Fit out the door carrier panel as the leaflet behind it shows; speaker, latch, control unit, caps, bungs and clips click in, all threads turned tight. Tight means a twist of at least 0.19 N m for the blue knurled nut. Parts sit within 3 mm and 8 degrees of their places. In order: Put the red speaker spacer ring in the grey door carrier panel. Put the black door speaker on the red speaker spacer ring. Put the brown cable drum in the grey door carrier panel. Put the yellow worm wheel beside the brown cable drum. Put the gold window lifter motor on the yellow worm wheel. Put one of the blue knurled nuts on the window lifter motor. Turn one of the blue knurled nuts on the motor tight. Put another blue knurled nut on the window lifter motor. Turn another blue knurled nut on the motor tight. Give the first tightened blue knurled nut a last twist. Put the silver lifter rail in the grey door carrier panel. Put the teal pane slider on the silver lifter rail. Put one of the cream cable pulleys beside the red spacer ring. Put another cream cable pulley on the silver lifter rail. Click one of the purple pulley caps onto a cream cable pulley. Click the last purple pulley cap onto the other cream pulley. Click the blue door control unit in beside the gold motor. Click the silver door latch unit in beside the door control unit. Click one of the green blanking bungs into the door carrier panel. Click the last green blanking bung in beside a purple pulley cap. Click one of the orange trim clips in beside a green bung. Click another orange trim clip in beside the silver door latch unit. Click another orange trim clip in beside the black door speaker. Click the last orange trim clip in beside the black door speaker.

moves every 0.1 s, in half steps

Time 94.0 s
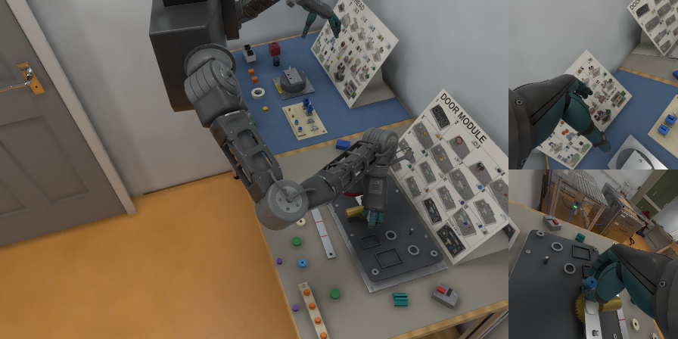C550 R565752412501600499480499402030t515524624i524569626m506569625r490541562e500692383 L541710579500600499400500508096t515512623i521394624m504394625r487393622e455713623

Rr500499504
hold
hold
R500500500500476500500
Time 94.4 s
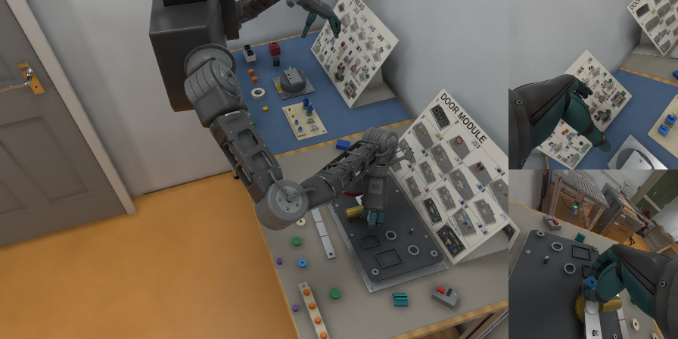C550 R565752412501600499481499402029t515525624i524568626m506569625r490540566e500692383 L541710579500600499400500508096t515512623i521394624m504394625r487393622e455713623

R500498500500448500500
R498498498500418500500
R498496498500398500500
R496496498500386500500
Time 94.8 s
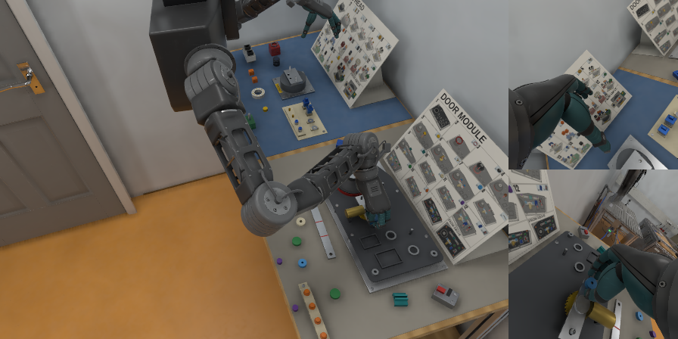C550 R565752412501600499530499405029t515525624i524568626m506569625r490540566e493684375 L541710579500600499400500508096t515512623i521394624m504394625r487393622e455713623

R498496500500384500500
R498498500500384500500
R500498500502384500500
R498498498502392500500
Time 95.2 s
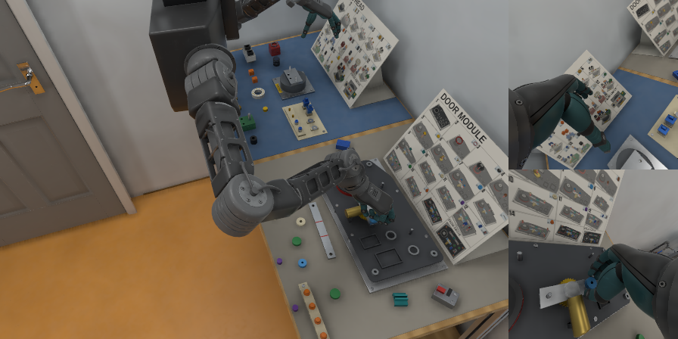C550 R565751412500600500594500465029t515525624i524568626m506569625r490540566e481666366 L541710579500600499400500508096t515512623i521394624m504394625r487393622e455713623

R500498498502402498500
R500500498502416500500
R500498498502434500500
R502498498502450500500
